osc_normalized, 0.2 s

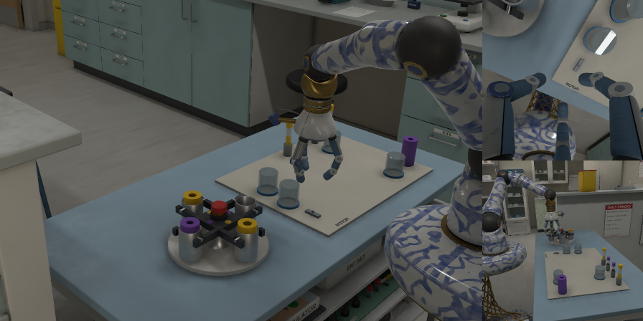R 412 116 144, 0 0 -100, 0 -100 0, 54, tips 0 -35 147, 30 17 147, -30 18 147. Base. Camera -310 1124 764, 61 -66 -44, -72 -69 3

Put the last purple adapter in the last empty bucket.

[0.003, -0.303, 0.001, 0.000, 0.000, 0.000, 0.24, 0.000, 0.000, 0.000, 0.000, 0.000, 0.000, 0.000, 0.000, 0.000, 0.000, 0.000, 0.000]
